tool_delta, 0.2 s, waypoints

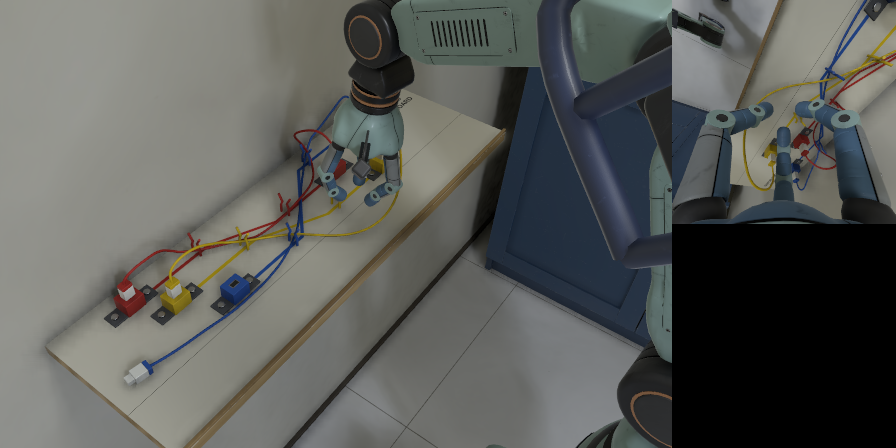R 32 638 715, -11 99 4, -78 -11 61, 30, tips 0 -23 147, 20 12 147, -20 11 147. Base. Camera 728, 0 70 71, 100 0 0

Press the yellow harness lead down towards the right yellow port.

R493496500500502500501i500500500m500500500 B500500500
